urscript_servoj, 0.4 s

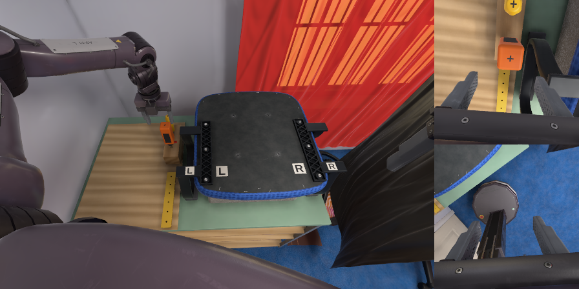R joints 5 141 35 131 -69 60 -12, 322 -218 608, 0 0 -100, -17 -99 0, 69. L joints 101 50 -124 77 -66 12 -44, 542 376 285, 1 0 -100, 32 -95 0, 76. Torso joints 926. Base. Head 17 55. Camera 125 22 846, 55 17 -82, 29 -96 0
servoj([0.0925, 2.4562, 0.6144, 2.2854, -1.1978, 1.0492, -0.2075]) # right
rq_move(94) # right
servoj([1.7593, 0.8681, -2.1588, 1.3374, -1.1555, 0.2133, -0.7604]) # left
rq_move(79) # left
set_torso([0.926])
set_base([0.000, 0.000, 0.0000])
set_head([0.2958, 0.9601])

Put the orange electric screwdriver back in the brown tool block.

servoj([0.0892, 2.4565, 0.6128, 2.2839, -1.1961, 1.0460, -0.2079]) # right
servoj([1.8745, 1.0938, -2.1283, 1.6902, -1.2711, 0.1065, -0.6671]) # left
rq_move(0) # left
set_base([0.000, 0.000, 0.0005])
